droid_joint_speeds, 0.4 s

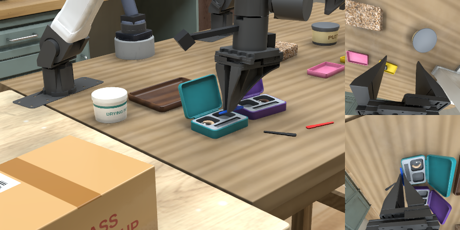R joints 10 36 73 71 96 -69, 475 -284 933, 2 -10 -100, -98 19 -3, 6. L joints 1 31 69 86 89 -2, 397 293 988, -11 -2 -99, 4 100 -2, 75. Camera 976 -1031 1273, -60 71 -37, 78 63 -3

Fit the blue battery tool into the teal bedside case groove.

[0.02, -0.01, 0.10, -0.07, 0.00, 0.02, 0.94, 0.00, 0.00, 0.00, 0.00, 0.00, 0.00, 0.00]
